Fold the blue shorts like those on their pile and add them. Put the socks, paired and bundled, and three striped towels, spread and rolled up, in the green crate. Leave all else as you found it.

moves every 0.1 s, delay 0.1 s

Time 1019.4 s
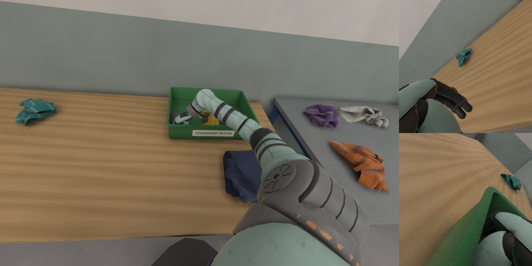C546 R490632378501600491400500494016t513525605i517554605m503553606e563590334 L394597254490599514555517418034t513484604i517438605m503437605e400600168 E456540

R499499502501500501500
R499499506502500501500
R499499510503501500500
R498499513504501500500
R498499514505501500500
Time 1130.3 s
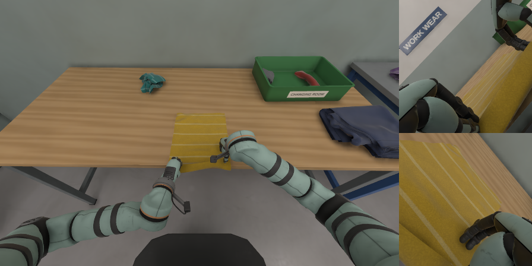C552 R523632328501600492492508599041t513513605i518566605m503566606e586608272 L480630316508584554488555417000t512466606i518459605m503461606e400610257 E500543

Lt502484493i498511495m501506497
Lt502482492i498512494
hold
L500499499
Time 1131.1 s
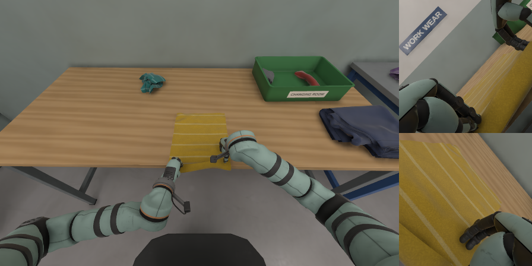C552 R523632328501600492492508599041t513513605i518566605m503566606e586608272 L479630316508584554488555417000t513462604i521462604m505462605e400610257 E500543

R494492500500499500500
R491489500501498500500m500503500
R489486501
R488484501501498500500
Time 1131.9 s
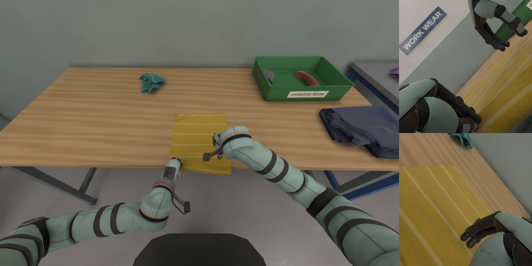C552 R516623328500600500487500599048t513509605i518570605m503570606e581607276 L480630316508584554488555417000t512463604i520460605m504460606e400610257 E500543

R501496482515499502500 Lt501496499i498502499m500500499
R501498480515500502500 Lt501495499i499504499m500501499
R500498480515500502500 Li500503499
R501499482515500502500 Lt501497499
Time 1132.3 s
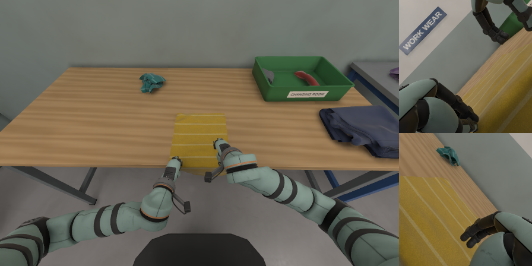C552 R516622321497597523487477596048t513509605i518570605m503570606e586610269 L480630316508584554488555417000t512463604i518457606m504458605e400610257 E500543

R501502485515500502500 Lt500499499i500501499m499500500
R501508489514500502500 Lt500500499i500499500
R500514492512500502500
R500517495510500502500e509498494 Lt501498499i500499500
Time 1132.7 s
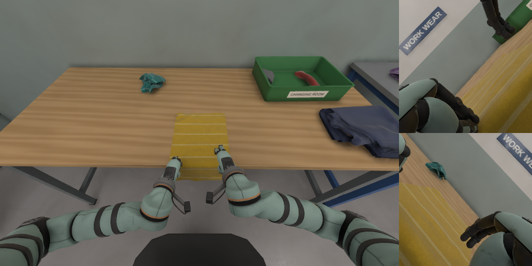C552 R516624316494590543488456589048t513509605i518570605m503570606e592611262 L480630316508584554488555417000t511465604i518459605m503459605e400610258 E500543

R500517496508500501500e508498496 Lt501496499m501501500
R500513497506500501500
R500508498504500501500
R501503499 Lt501497499
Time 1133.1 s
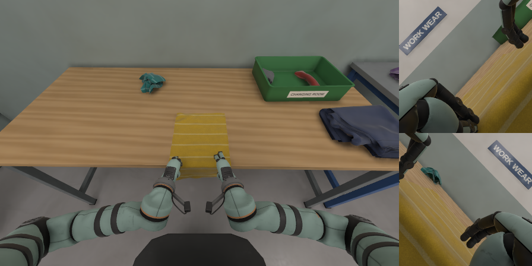C552 R516631315493584553489446584048t513509605i518570605m503570606e595611259 L480630316508584554488555417000t511465604i518460605m503459605e400610257 E500543

Li501499500
R500499499 Lt501498499
hold
hold
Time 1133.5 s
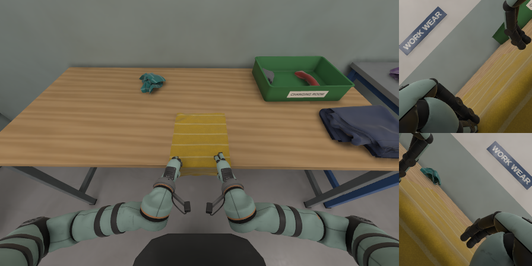C552 R516631315492584554489446583048t513509605i518570605m503570606e596611258 L480630316508584554488555417000t511465604i519460605m504459605e400610257 E500543

Lt500497499
R500498500
R500499501
R500499500
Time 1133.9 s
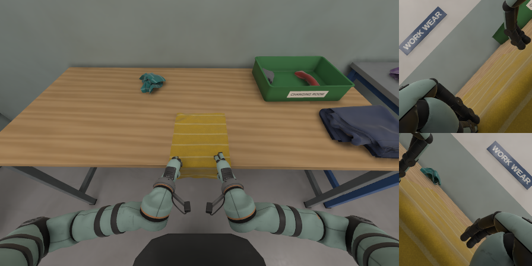C552 R516631315492584554489446583048t513509605i518570605m503570606e596611258 L480630316508584554488555417000t511465604i519460605m504459605e400610257 E500543

hold
hold
hold
hold
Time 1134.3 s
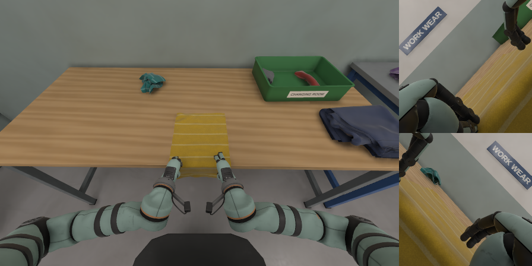C552 R516631315492584554489446583048t513509605i518570605m503570606e596611258 L480630316508584554488555417000t511465604i519460605m504459605e400610257 E500543

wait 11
Li501498501
hold
hold
Li500499500
hold
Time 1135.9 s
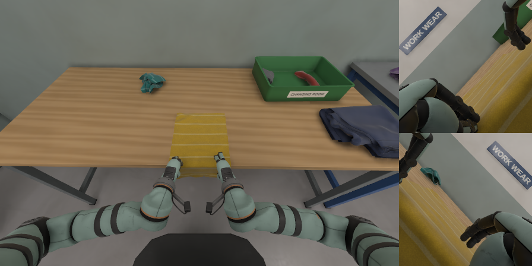C552 R516631315492584554489446583048t513509605i518570605m503570606e596611258 L480630316508584554488555417000t511464604i520458606m504459605e400610257 E500543

Li499500500
hold
hold
hold
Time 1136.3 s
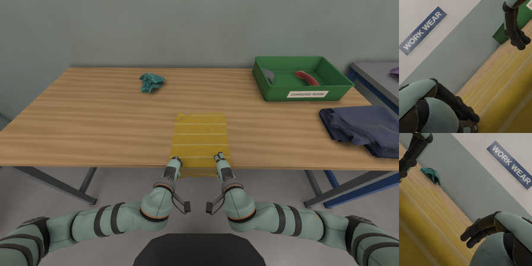C552 R516631315492584554489446583048t513509605i518570605m503570606e596611258 L480630316508584554488555417000t511464604i519458606m504459605e400610257 E500543

hold
Li500501499
hold
hold
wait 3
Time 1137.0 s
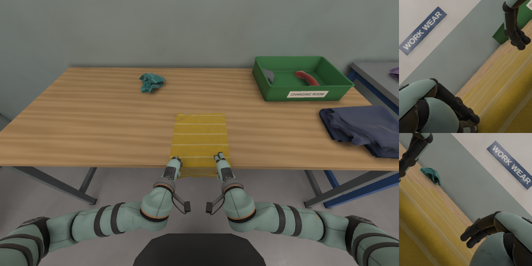C552 R516631315492584554489446583048t513509605i518570605m503570606e596611258 L480630316508584554488555417000t511465604i519460605m504459605e400610257 E500543

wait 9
Lt499498498
hold
hold
R502491498499500499500t500502500i500499500m500499500 L499491500498500501500t500497499i501499500e499497506
R504482498496501499500t500505500i500495500m500495500 L498484501495500501500t500501500i501495501m500498500
R506476502492502499500 L497478505492498501500t500510501i502487502m500489500
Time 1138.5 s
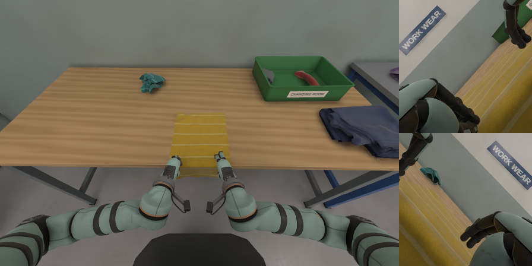C552 R517629315493585552489447584047t513510605i518569605m503569606e596611258 L479628316508585552488553416000t511466603i519461605m504459605e400610258 E500543

R507473507490502498500t500505500i500495500m500495500e494498510 L496475510489498502500t499519501i501478502m500482501
R507477517490502498500t500502500i500499500m500499500e493495517 L496479519489498502500t500519501i502477501m500486500
R505484527491502499500t500510498i500494499m500497499e492493521 L496485527491498501500i500485499m500487500
R504490533492502500500t500502500i500498500m500498500e493491523 L497489531492498501500t501505500i498492499
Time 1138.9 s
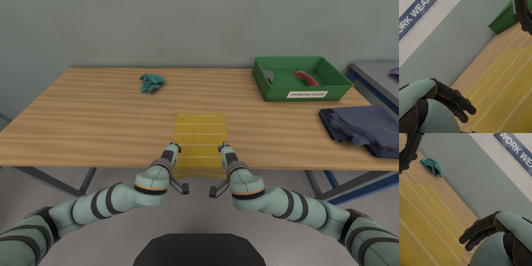C552 R519620321496592539490460591037t513515605i518565605m503564606e594610263 L478620323504592539490539409028t510482604i520441607m504443605e403609264 E500543

R503492534494501499500t501511498i500492499m500495499 L497492531493499501500t501501500i498498499
R503492533494501499500t500497500i500501500m500500501 L498493531494499500500t501500500e505487523
R502493533494501500500m500501500 L498494531495499500500e505485523
R502495534495501500500 L498495531495499501500t501499500e507486521
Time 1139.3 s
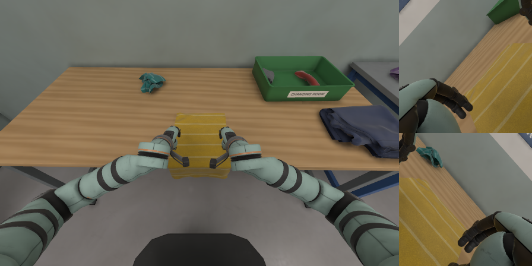C552 R521617335498596529492471595028t513521604i518560605m503561605e590605272 L476617336503596529491529405036t511485604i519437606m503437605e406604273 E500543

R502496534495502499500 L499496531494499501500e509486520
R502497534494502499500 L499497532494498500500t501499500i499501500e510486520
R502498534493501500500 L498498533494498500500
R502500533493501500500 L498500533494499501500
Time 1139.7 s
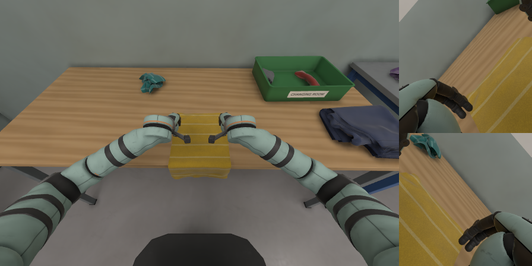C552 R522617350499598520494480598034t513517604i518562605m503563605e587599281 L476617351501598519493519402035t512484604i518437606m503437605e410598282 E500543

R502502533494501500500 L499502533494499500500
R502505533495501500500 L499505533494499500500
R501507533495501499500 L499507532494499501500
R501508532494501499500 L499509532494499501500
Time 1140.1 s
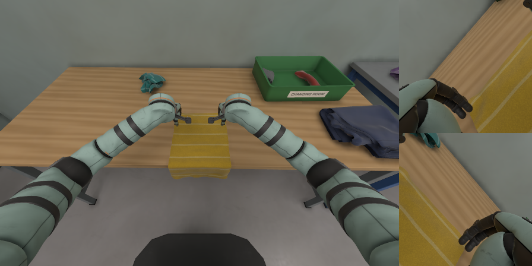C552 R522619365500600509495491599034t513516604i518562605m503563605e581593289 L475619365501600508494508401034t512484604i518438606m503437605e416592290 E500543

R501509530494501500500 L499510530495499500500
R501508523496501500500 L499508523496499500500
R501505515498501499500 L499505515498499500500
R501502506 L500501507
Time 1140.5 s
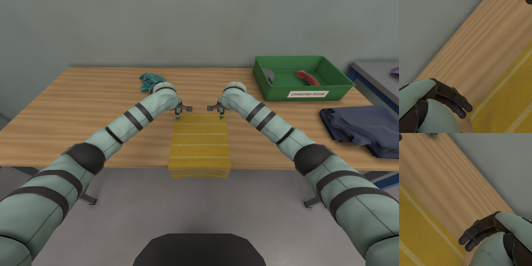C552 R523623377500600500497500600034t513516604i518562605m503563605e572587296 L475623377500600500496500400034t512484604i518438606m503437605e425586296 E500543

hold
R500499499 L500499498500500501500
hold
hold
